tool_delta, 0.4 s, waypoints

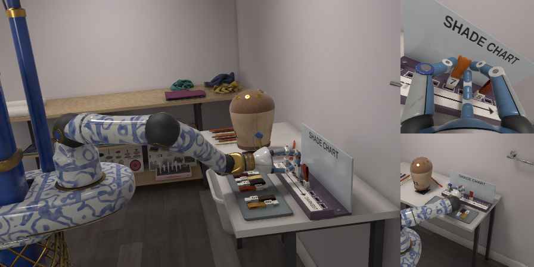R 287 470 1197, 99 2 11, 11 4 -99, 21, tips 0 -30 147, 10 8 147, -10 7 147. Camera 578, -2 29 96, 100 8 0

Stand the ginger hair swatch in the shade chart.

R485501500500500500485t500505498i500498500m501496499
